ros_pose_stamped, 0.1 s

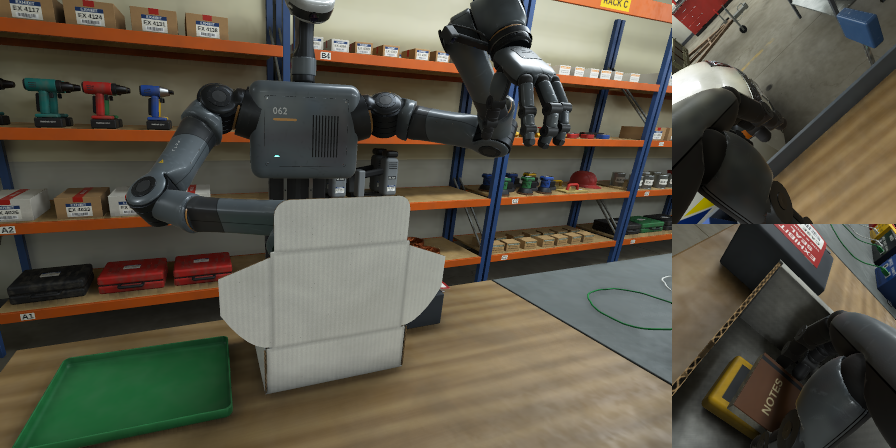R 489 31 36, 7 1 -100, -12 99 0, 64, tips 17 6 124, 27 86 125, 6 86 124, -16 86 121. L 574 258 418, 0 0 -100, -100 0 0, 96, tips 17 13 122, 29 -106 123, 6 -107 125, -18 -107 121. Base. Camera 1087 -128 439, -93 21 -29, 21 98 4
right_pose: {position: {x: 0.4890, y: 0.0310, z: 0.0360}, orientation: {x: -0.058, y: 0.998, z: 0.002, w: 0.036}}
right_gripper: {position: 0.0636}
right_thumb: {thumb_x: 0.0167, thumb_y: 0.0060, thumb_z: 0.1235}
right_index: {index_x: 0.0271, index_y: 0.0861, index_z: 0.1248}
right_middle: {middle_x: 0.0056, middle_y: 0.0861, middle_z: 0.1243}
right_ring: {ring_x: -0.0161, ring_y: 0.0865, ring_z: 0.1212}
left_pose: {position: {x: 0.5744, y: 0.2581, z: 0.4180}, orientation: {x: 0.707, y: -0.707, z: 0.000, w: 0.000}}
left_gripper: {position: 0.0960}
left_thumb: {thumb_x: 0.0169, thumb_y: 0.0127, thumb_z: 0.1219}
left_index: {index_x: 0.0291, index_y: -0.1060, index_z: 0.1235}
left_middle: {middle_x: 0.0056, middle_y: -0.1069, middle_z: 0.1246}
left_ring: {ring_x: -0.0180, ring_y: -0.1070, ring_z: 0.1210}
base: {forward: 0.0000, left: 0.0000, turn_left: 0.000}

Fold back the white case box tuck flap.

right_pose: {position: {x: 0.4891, y: 0.0311, z: 0.0459}, orientation: {x: -0.058, y: 0.998, z: 0.002, w: 0.036}}
right_thumb: {thumb_x: 0.0172, thumb_y: 0.0066, thumb_z: 0.1235}
right_index: {index_x: 0.0268, index_y: 0.0859, index_z: 0.1248}
right_middle: {middle_x: 0.0056, middle_y: 0.0864, middle_z: 0.1243}
right_ring: {ring_x: -0.0166, ring_y: 0.0867, ring_z: 0.1213}
left_pose: {position: {x: 0.5741, y: 0.2580, z: 0.4181}, orientation: {x: 0.707, y: -0.707, z: 0.000, w: 0.000}}
